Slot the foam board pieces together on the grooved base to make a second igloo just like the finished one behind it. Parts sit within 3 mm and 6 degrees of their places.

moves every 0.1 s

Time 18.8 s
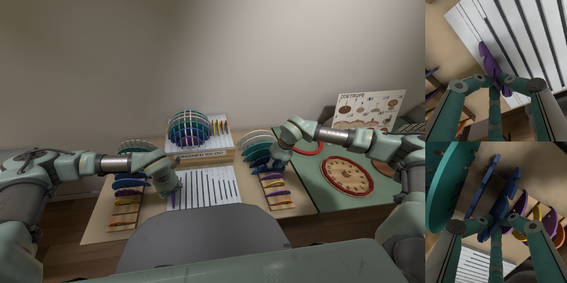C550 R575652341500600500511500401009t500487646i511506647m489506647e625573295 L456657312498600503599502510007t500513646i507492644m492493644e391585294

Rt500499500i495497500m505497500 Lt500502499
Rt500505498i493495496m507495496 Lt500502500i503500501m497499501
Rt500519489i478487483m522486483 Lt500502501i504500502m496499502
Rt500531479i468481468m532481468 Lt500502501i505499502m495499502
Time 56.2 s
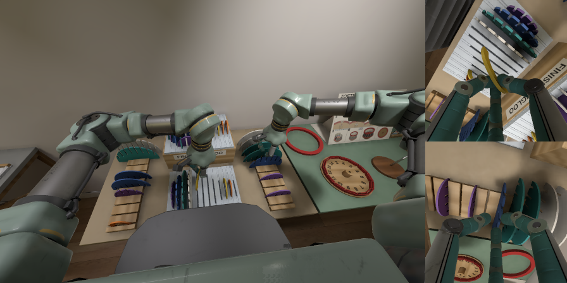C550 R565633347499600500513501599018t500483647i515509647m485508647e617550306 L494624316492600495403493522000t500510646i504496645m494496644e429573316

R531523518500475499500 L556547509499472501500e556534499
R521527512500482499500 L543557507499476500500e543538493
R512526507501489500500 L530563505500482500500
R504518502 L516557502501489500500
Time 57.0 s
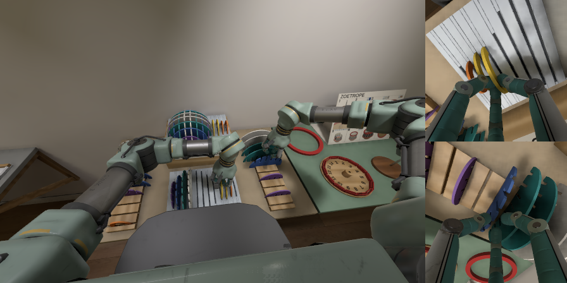C550 R574644352500600500489500599018t500483647i515509647m485508647e618555305 L512653319492599492401492489000t500510646i504496645m494496644e447593312

hold
hold
hold
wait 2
R498498498 L498498498
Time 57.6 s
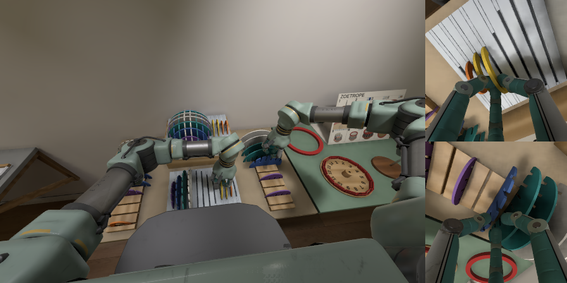C550 R574644352500600500489500599018t500483647i515509647m485508647e618555305 L512654319493599492401492489000t500510646i504496645m494496644e447593311

R497498498 L497498498
hold
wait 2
R499498499
hold
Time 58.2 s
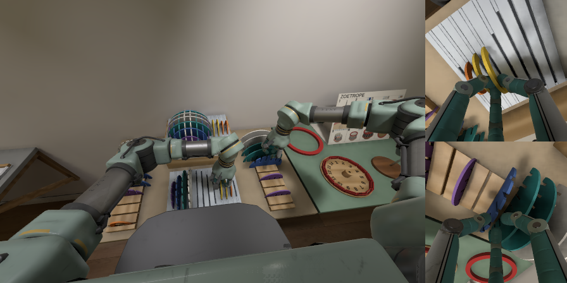C550 R573644352500600500489500599018t500483647i515509647m485508647e617555306 L511654319493599492401492489000t500510646i504496645m494496644e446593311

L499500499500500499500
L499502500499501497500
L499505500499501495500
L499507500
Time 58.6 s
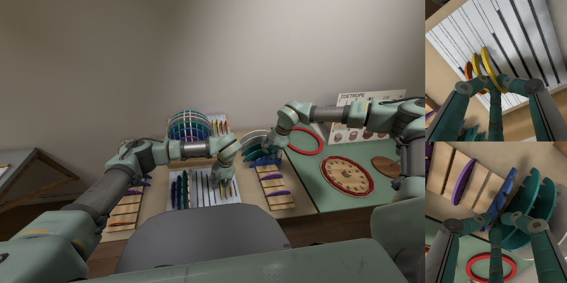C550 R573644352500600500489500599018t500483647i515509647m485508647e617555306 L511655319496599491401495490000t500510646i504496645m494496644e445594311

L499508500
L499505502499500499500
L499503502501500500500
L499501499505500500500
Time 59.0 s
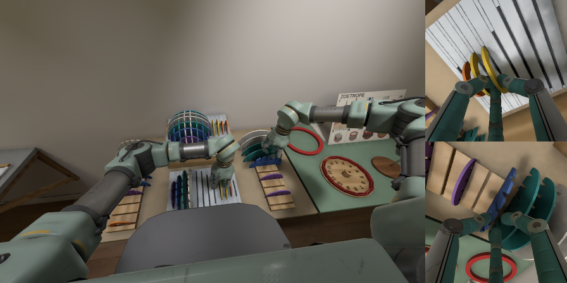C550 R573644352500600500489500599018t500483647i515509647m485508647e617555306 L511657320497600491401496490000t500510646i504496645m494496644e444596310

L500501495508500501500
hold
hold
hold
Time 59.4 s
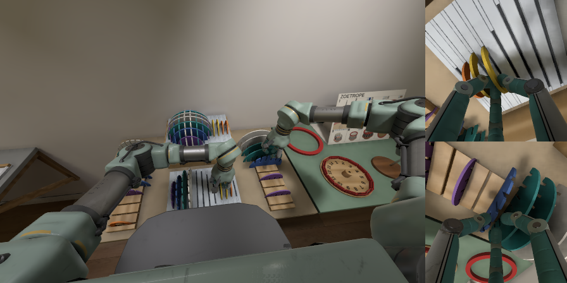C550 R573644352500600500489500599018t500483647i515509647m485508647e617555306 L512658319496600497401496490000t500510646i504496645m494496644e444596310

hold
Lt500479487i477515480m523514481
Lt500496498i495503497m505503497
Lt500501500i501500500m499500500
Lt500502500i502499500m498499500
Lt500503499i503499499m498499499
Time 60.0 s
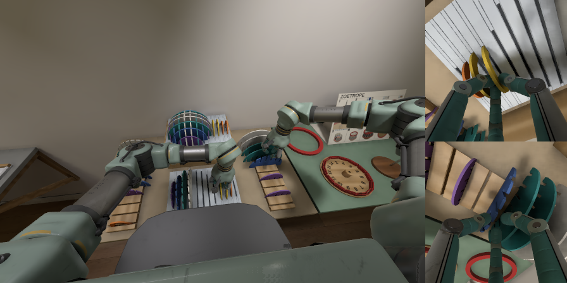C550 R573644352500600500489500599018t500483647i515509647m485508647e617555306 L512658319496600497401496490005t500513647i506494646m492494645e444596310

Lt500504500i506497500m496498500
Lt500505500i507497501m495498501
Lt500503500i507498501
Lt500501500m496499501
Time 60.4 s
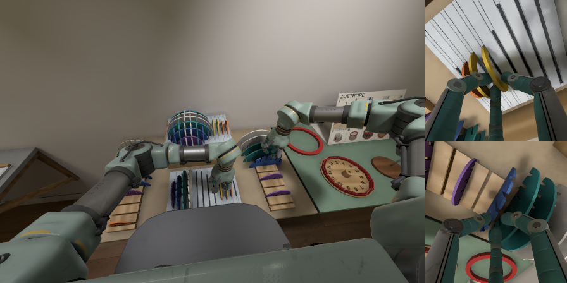C550 R573644352500600500489500599018t500483647i515509647m485508647e617555306 L512658319496600497401496490015t500518646i512491646m488492646e444596310

hold
Lm498499501
hold
hold
L499489499
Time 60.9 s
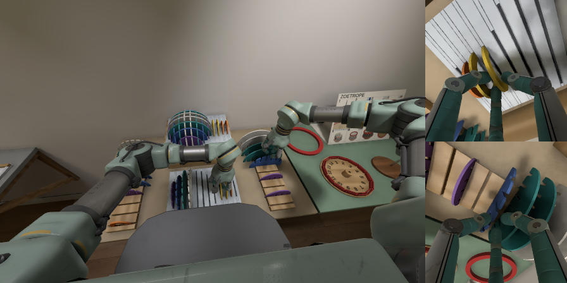C550 R573644352500600500489500599018t500483647i515509647m485508647e617555306 L512658319496600497401496490019t500518646i515491646m485491647e444596310

L498477499
L495459499
L489448498500501500500
L471448497500503500500
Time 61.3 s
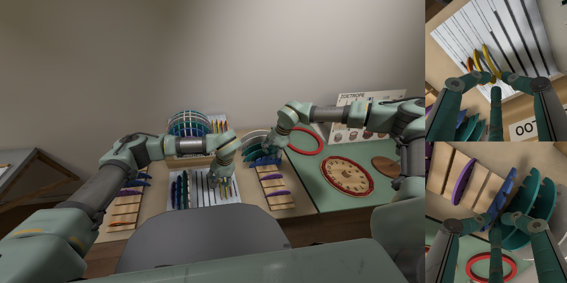C550 R573644352500600500489500599018t500483647i515509647m485508647e617555306 L510645319496600498401496491019t500518646i515491646m485491647e443590313

L451456496501506499500
L433471494500509499500
L423484493500510499500
L418494493500511500500
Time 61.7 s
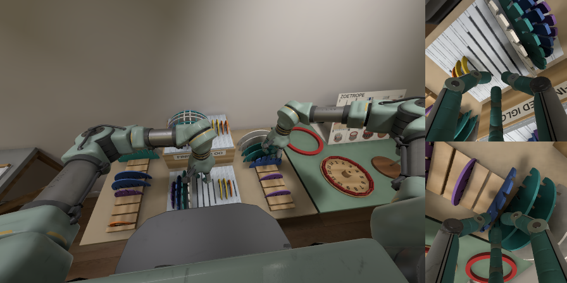C550 R573644352500600500489500599018t500483647i515509647m485508647e617555306 L488636318497600498400497500019t500518646i515491646m485491647e423581312

L418497493500511500500
L418499493500512500500
L418499492500512499500
L417499492500512499500
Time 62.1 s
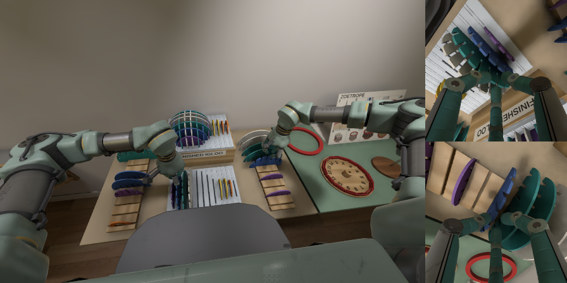C550 R573644352500600500489500599018t500483647i515509647m485508647e618555305 L461636316498600499401498514019t500518646i515491646m485491647e397578301

L417499492500511499500
L417499493500511499500
L418499493500511499500
L418501493501511500500
